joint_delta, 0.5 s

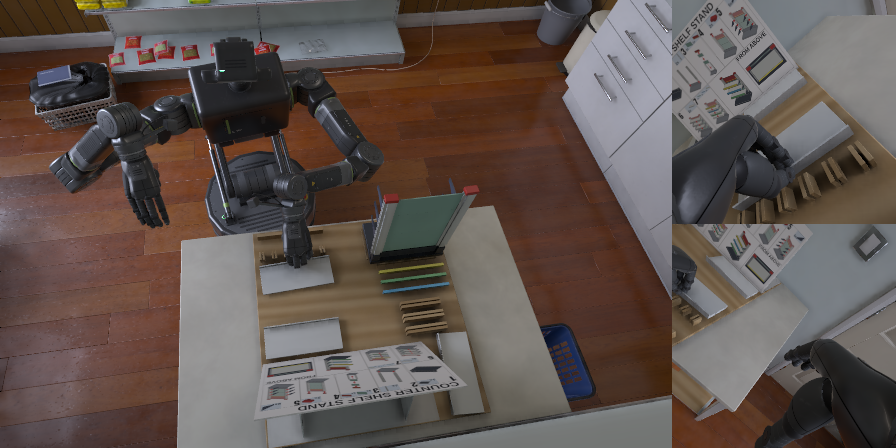R joints 122 56 -47 111 -95 116 -132, 472 -283 1034, 0 0 -100, 100 0 0, 96, tips 15 -12 123, 21 106 124, 4 106 125, -13 107 122, -28 104 102. L joints 100 17 -64 94 43 -89 54, 648 6 855, 15 -3 -99, -97 17 -16, 0, tips 15 -40 124, 19 -53 126, 5 -53 125, -12 -52 121, -28 -49 109. Torso joints 95. Base. Camera 1142 -80 1981, -44 19 -88, 32 95 4

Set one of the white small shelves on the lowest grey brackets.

R499500500501500500501500 L547506523515542460492500t503479491i501514494m500505497r500502499l500500500 B500500500
